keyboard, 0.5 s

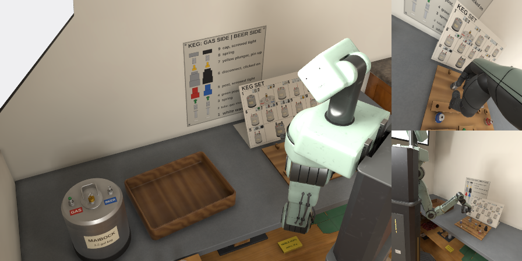R 377 1230 1341, 0 100 0, -3 0 100, 4, tips 22 39 129, 24 73 131, 8 52 90, -13 49 79. Base. Camera 2115, -2 64 77, 100 3 0

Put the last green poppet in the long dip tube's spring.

> d105 f29 s36 e1
